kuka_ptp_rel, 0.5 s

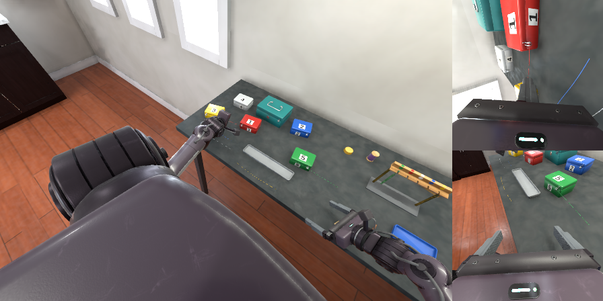R joints 38 32 -65 76 -40 10 -153, 500 15 904, 13 81 -57, 99 -15 0, 110. L joints -4 22 21 78 -6 -28 104, 541 576 906, 70 42 -57, -59 -11 -80, 0. Torso joints 871. Camera 103 58 1573, 38 46 -80, 77 -64 0

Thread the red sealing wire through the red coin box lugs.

L: PTP_REL {A1 -0.04, A2 -0.18, A3 -0.18, A4 0.29, A5 0.27, A6 -0.19, A7 -0.11}
L: GRIP(0.9)
